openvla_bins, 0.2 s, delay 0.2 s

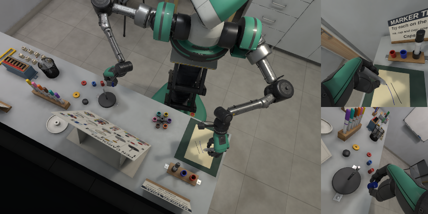R -274 -137 1136, -3 46 89, -85 -47 22, 13, tips 15 32 124, 24 59 125, 7 60 125, -10 42 57, -22 41 52. L 243 208 975, -18 39 90, -27 -90 34, 12, tips 16 -33 125, 24 -61 125, 6 -59 125, -10 -42 57, -22 -41 52. Base. Camera 1072, 7 -44 -90

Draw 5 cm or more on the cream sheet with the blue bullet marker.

148 146 108 112 136 97 0 128 128 128 128 128 128 128 128 128 128 128 128 128 128 128 109 115 125 149 91 133 0 128 127 128 128 128 128 128 128 128 128 128 128 128 128 128 128 128 128
